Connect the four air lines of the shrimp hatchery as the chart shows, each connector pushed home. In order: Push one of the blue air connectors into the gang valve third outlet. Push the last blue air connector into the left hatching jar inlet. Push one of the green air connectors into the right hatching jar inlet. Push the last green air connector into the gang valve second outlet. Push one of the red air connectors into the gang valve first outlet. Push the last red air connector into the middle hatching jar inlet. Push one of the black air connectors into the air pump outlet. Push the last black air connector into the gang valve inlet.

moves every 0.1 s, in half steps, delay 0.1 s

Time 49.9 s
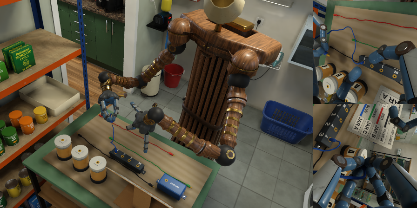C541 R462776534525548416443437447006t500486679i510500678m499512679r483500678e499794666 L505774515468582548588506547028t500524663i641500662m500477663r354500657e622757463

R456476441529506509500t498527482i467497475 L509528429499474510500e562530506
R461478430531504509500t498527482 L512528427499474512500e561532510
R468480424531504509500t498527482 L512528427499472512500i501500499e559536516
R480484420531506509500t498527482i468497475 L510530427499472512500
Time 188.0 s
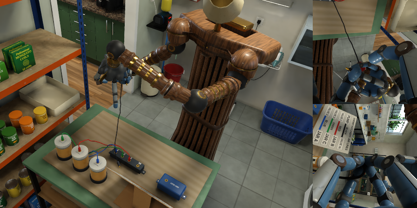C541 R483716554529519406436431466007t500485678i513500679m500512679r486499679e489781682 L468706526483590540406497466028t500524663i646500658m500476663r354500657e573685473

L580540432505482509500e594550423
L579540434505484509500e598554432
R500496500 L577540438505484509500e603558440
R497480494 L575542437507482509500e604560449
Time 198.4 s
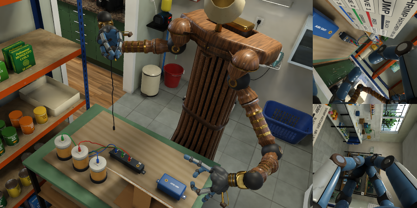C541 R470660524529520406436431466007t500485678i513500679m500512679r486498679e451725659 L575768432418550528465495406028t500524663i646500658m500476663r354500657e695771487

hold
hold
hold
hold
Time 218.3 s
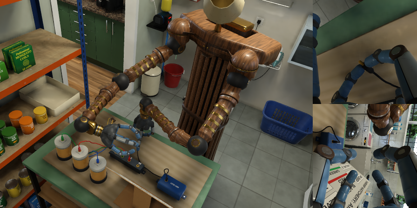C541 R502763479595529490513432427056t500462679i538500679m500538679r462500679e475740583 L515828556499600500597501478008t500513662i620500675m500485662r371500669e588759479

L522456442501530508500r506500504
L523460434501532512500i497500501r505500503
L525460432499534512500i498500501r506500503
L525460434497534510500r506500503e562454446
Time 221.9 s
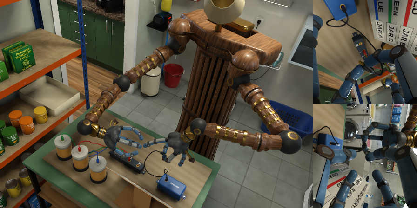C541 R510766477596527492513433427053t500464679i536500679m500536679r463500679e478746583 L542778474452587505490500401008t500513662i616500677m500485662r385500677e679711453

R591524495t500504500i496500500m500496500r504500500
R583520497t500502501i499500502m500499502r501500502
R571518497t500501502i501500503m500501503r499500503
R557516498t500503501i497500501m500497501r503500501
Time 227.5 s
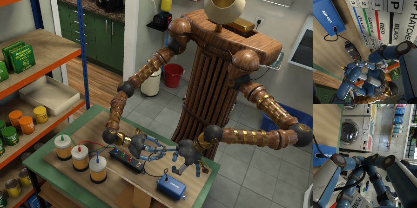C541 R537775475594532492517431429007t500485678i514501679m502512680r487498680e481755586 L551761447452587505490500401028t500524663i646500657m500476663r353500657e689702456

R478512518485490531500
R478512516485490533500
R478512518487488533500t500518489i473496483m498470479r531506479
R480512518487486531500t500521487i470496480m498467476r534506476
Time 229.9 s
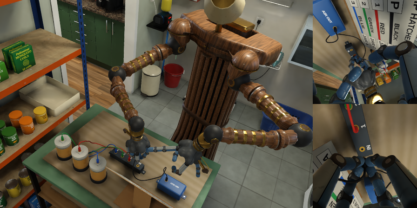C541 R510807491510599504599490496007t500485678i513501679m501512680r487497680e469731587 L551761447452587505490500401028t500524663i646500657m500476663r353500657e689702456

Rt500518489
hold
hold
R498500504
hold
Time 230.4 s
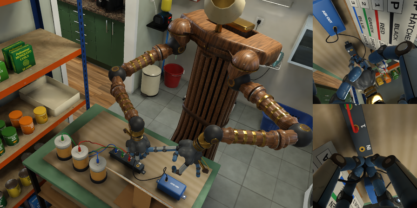C541 R510807491510599504599490496007t500485678i513501679m501512680r487497680e469731587 L551761447452587505490500401028t500524663i646500657m500476663r353500657e689702456

hold
hold
R502512504500500502500
R502528504
R502534504
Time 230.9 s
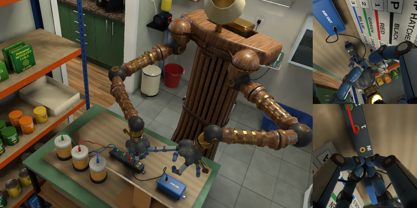C541 R510809491510599504599491496007t500485678i513501679m501512680r487497680e469733587 L551761447452587505490500401028t500524663i646500657m500476663r353500657e689702456

R500534504
R502530504
R502522502
R500514502
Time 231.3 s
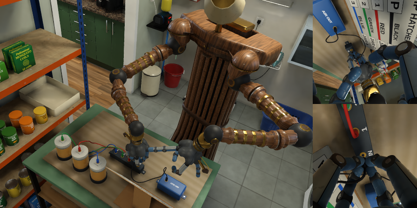C541 R510816491510599505599490496007t500485678i513501679m501512680r487497680e470736587 L551761447452587505490500401028t500524663i646500657m500476663r353500657e689702456

R500512504
R500510504
R500508504
R500506504t500519488i471499480m499468478r532502477
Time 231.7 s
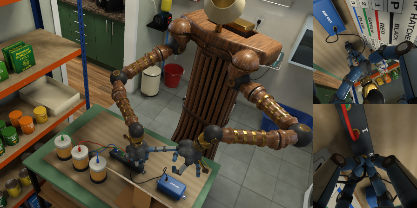C541 R510819491510599504599491496007t500485678i513501679m501512680r487498680e471738587 L551761447452587505490500401028t500524663i646500657m500476663r353500657e689702456

Rt500522486i468499477m499465475r536502474
Rt500524484i464499473m498462471r539503470
Rt500525483i463499471m498460469r540503468
hold
R500504504
R500510504e505498492
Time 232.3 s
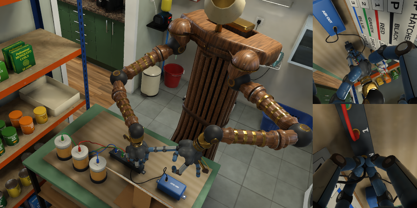C541 R510819491510599504599491496007t500486678i513501678m501512680r487497680e471738587 L551761447452587505490500401028t500524663i646500657m500476663r353500657e689702456

R500514504
R500518504
R500524504
R499528506
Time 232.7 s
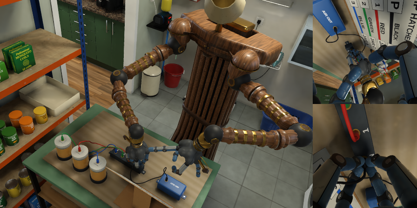C541 R510821491510599504599491496007t500486678i513502678m501512680r487498680e471738587 L552761447451587505490500401028t500524663i646500657m500476663r353500657e689702456

R500522504
hold
R500512504
R500504504
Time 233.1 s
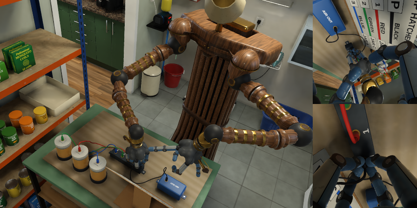C541 R510822491510599504599490496007t500486678i513502678m502512680r487498680e471738587 L552761448451587505490500401028t500524663i646500657m500476663r353500657e689702456

R500498504
R500494504
hold
hold
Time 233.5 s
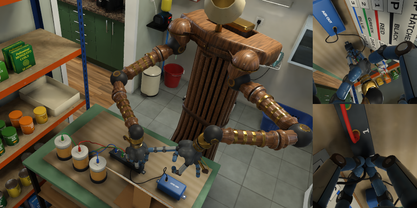C541 R510821491510599504599490496007t500486678i513502678m501512680r487498680e471738587 L551761447452587505490500401028t500524663i646500657m500476663r353500657e689702456

R502496504t500513493i480499488m499478487r522501487
R500498504t500501500i499500500m500499500r501500500
Rt500499500i501500500m500501500r499500500
Rt500499499i501500499m500501499r499500499
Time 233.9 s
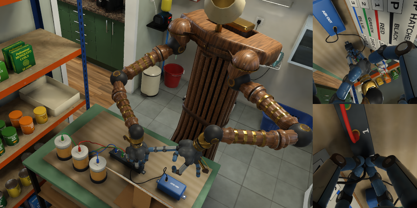C541 R510821491510599504599491496010t500484679i515502679m501514681r485497681e471738587 L551761447452587505490500401028t500524663i646500657m500476663r353500657e689701456

Rt500499499i501500499m500501499r499500499
Rt500498499i502500499m500502499r498500499
Rt500491500i508499500m499511499r489501499
R502494502t500488501i512499500m499516499r487502499
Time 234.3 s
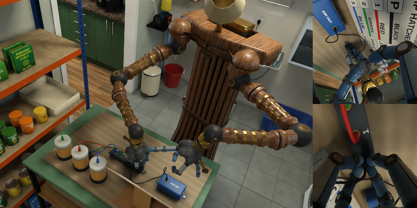C541 R510821491510599504599491496015t500482678i517502678m501516680r483497680e471738587 L551761447452587505490500401028t500524663i646500657m500476663r353500657e689702456

R502476502t500492501m499511500r490502500
R502456504i505499501r495501500
R500442504r499501500e493470493
R500432504m500499500e491462493
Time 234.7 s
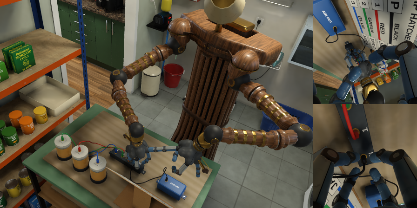C541 R510815491509599504599491496037t500472679i528500679m500528679r472499679e470734587 L551761447452587505490500401028t500524663i646500657m500476663r353500657e689702456

R500416502e491456493
R498408504498500500500t500498500i503500500m500502500r498500500
R495416506488498495500t500492500i509500500m500508500r492500500
R491430507477494490500t500487500i514500500m500514500r487500500 L500498504
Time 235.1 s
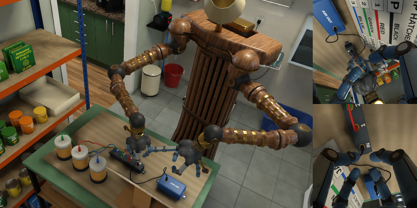C541 R510796491510600502599490496039t500471679i529500679m500529679r471500679e466726590 L551761447452587505490500401028t500524663i646500657m500476663r353500657e689702456

R489438509469494487500t500486500i514500500m500514500r486500500
R489440509467494487500r490500500e471512567
R489440507467494489500t500496500e475512566
R489440505467494490500e481520564
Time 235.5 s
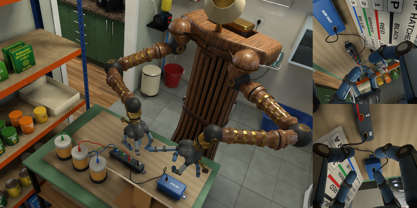C541 R508782491519596480598482504068t500456679i543500679m500543679r457500679e458728605 L551761447452587505490500401028t500524663i646500657m500476663r353500657e689702456

R491442505467494490500e485528565
R491442507467494490500e489532563
R489442509467494490500e494536562
R489444507467494490500e498536556
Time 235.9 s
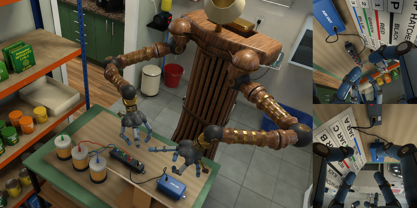C541 R506769491526587457596478514069t500455679i544500679m500544679r455500679e455734619 L551761447451587505490500401028t500524663i646500657m500476663r353500657e689702456

R491452505471496493500
R493462505477496494500
R498478504486498497500
hold
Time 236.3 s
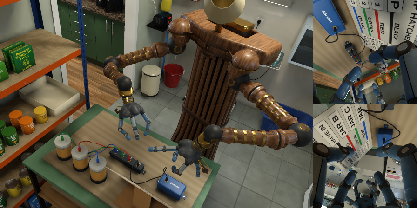C541 R504759491532575442595476522070t500455679i544500679m500544679r455500679e456740627 L551761447452587505490500401028t500524663i646500657m500476663r353500657e689702456

hold
R500500504
hold
hold
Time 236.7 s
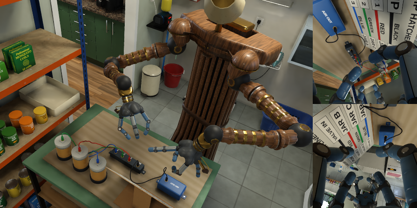C541 R504759491532575442595476522070t500455679i544500679m500544679r455500679e456740628 L551761447452587505490500401028t500524663i646500657m500476663r353500657e689702456

hold
R502500504
hold
hold
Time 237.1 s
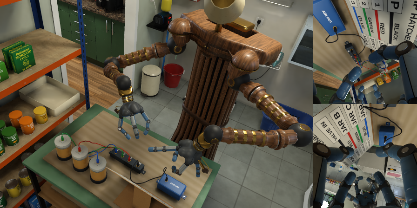C541 R504759491532575442595476522070t500455679i544500679m500544679r455500679e456740628 L551761447452587505490500401028t500524663i646500657m500476663r353500657e689702456

hold
hold
hold
hold
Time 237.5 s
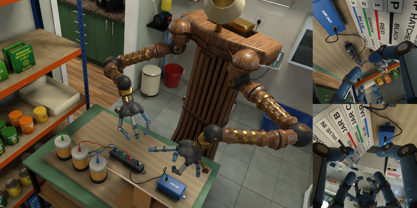C541 R504759491532575442595476522070t500455679i544500679m500544679r455500679e456740628 L551761447452587505490500401028t500524663i646500657m500476663r353500657e689702456

hold
hold
hold
hold
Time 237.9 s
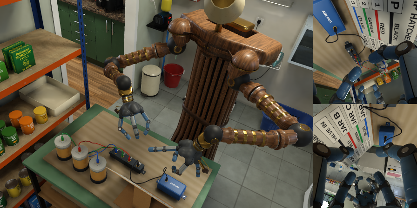C541 R504759491532575442595476522070t500455679i544500679m500544679r455500679e456740628 L551761447452587505490500401028t500524663i646500657m500476663r353500657e689702456

done
